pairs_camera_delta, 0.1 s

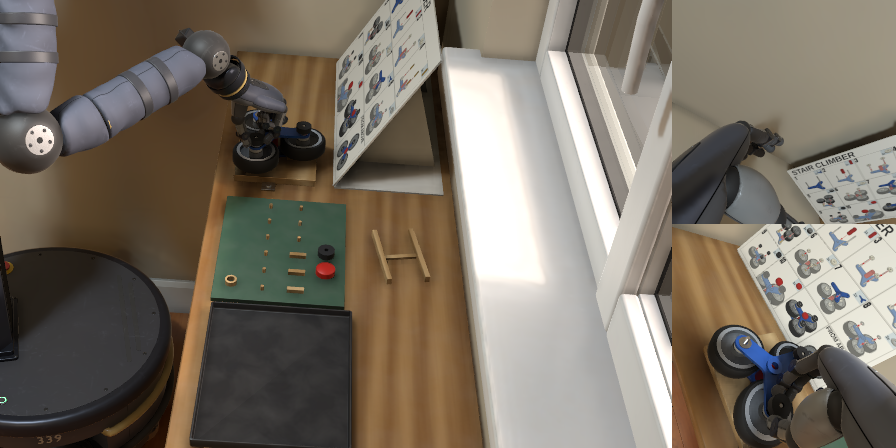R -135 -148 1731, -8 77 63, 82 -31 48, 19, tips 14 29 124, 24 62 125, 6 63 125, -10 41 58, -22 41 53. L 62 -645 1607, -8 77 63, -97 9 -24, 96, tips 15 12 123, 21 -106 124, 4 -106 125, -13 -107 122, -28 -104 102. Camera 1815, 8 -78 -63

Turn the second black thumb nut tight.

R: position x=+1 y=+1 z=+0 rotation rx=-2.3 ry=+17.7 rz=+14.4 grip=-15 thumb thumb_x=+3 thumb_y=+14 thumb_z=-4 index index_x=-1 index_y=-6 index_z=-2 middle middle_x=+0 middle_y=-7 middle_z=-3 ring ring_x=+0 ring_y=+0 ring_z=-1 little little_x=+0 little_y=+0 little_z=-1 | L: position x=+0 y=+0 z=+1
